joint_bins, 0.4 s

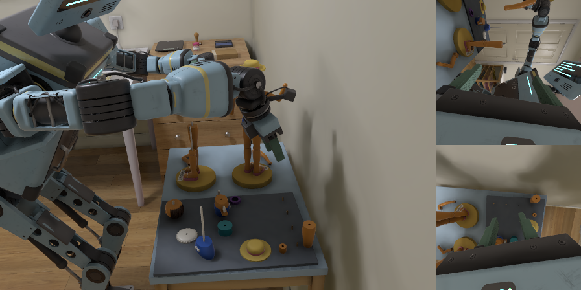R joints 138 34 -110 78 98 -63 21, 680 -216 243, 35 13 -93, 37 -93 1, 44. L joints 53 61 -22 97 149 -81 -6, 442 271 243, -12 -99 -6, -22 -4 97, 110. Torso joints 354. Base. Camera 595 -1066 741, -6 87 -49, 100 4 -5

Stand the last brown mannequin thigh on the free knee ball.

104 115 124 69 128 143 124 102 128 128 128 128 128 128 128 255 128 128 128 128
